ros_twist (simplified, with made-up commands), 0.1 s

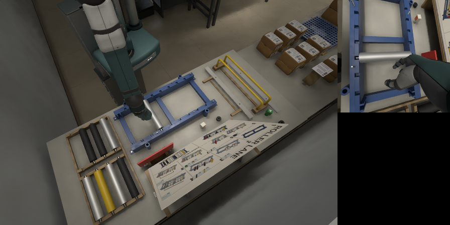R 307 -114 116, -53 -33 -78, 64 45 -62, 19, tips 20 35 125, 22 98 125, 5 40 64. Base. Camera 706 -215 902, -35 27 -90, 65 76 -3

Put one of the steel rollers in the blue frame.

twist: {linear: {x: -0.024, y: -0.077, z: 0.001}, angular: {x: -0.09, y: -0.02, z: -1.14}}
gripper: {position: 0.018}
thumb: {thumb_x: 0.000, thumb_y: 0.000, thumb_z: 0.000}
index: {index_x: 0.000, index_y: 0.000, index_z: 0.000}
middle: {middle_x: 0.000, middle_y: 0.000, middle_z: 0.000}
cmd_vel: {linear: {x: 0.000, y: 0.000}, angular: {z: 0.00}}
